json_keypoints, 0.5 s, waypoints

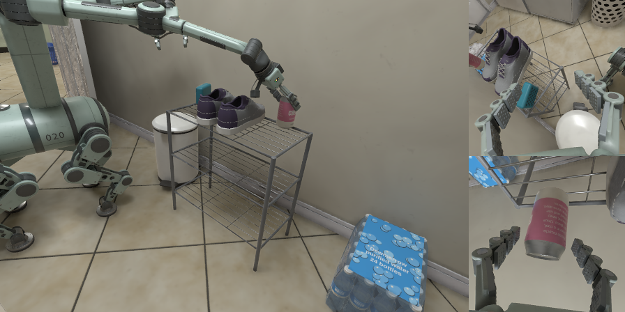R 742 -690 633, 69 -16 -71, 23 97 0, 92. L 532 -224 770, -28 -63 -73, -83 54 -14, 94. Camera 4 -1240 916, 58 64 -50, 77 -64 6
{"right": {"points": [659.3, -670.7, 718.0, 729.0, -744.5, 632.9, 754.3, -635.4, 632.6]}, "left": {"points": [566.0, -149.1, 857.2, 484.9, -193.4, 761.8, 579.4, -255.0, 778.2]}}

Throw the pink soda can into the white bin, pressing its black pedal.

{"right": {"points": [665.5, -672.6, 710.9, 739.0, -731.1, 626.2, 757.2, -653.2, 625.9]}, "left": {"points": [566.0, -149.2, 857.2, 484.8, -193.5, 761.8, 579.3, -255.1, 778.1]}}
